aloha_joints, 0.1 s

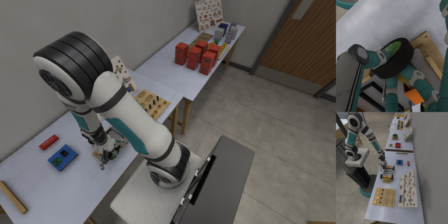R joints -9 26 135 1 20 9, 411 57 943, -2 0 -100, 100 -2 -2, 18, tips 0 -18 146, 89 -29 145, 11 13 145, -10 13 146, -89 -29 145. Torso joints 799. Base. Camera -17 126 1735, 32 -49 -81, -83 -55 0
[-0.155, 0.457, 2.354, 0.017, 0.351, 0.162, 0.11, 0.000, -0.018, 0.146, 0.089, -0.029, 0.145, 0.011, 0.013, 0.145, -0.010, 0.013, 0.146, -0.089, -0.029, 0.145, 0.799, 0.000, 0.000, 0.000]

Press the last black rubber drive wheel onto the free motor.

[-0.156, 0.457, 2.352, 0.018, 0.353, 0.162, 0.10, 0.000, -0.019, 0.146, 0.089, -0.029, 0.145, 0.011, 0.012, 0.145, -0.011, 0.012, 0.146, -0.089, -0.029, 0.145, 0.799, 0.000, 0.000, 0.000]
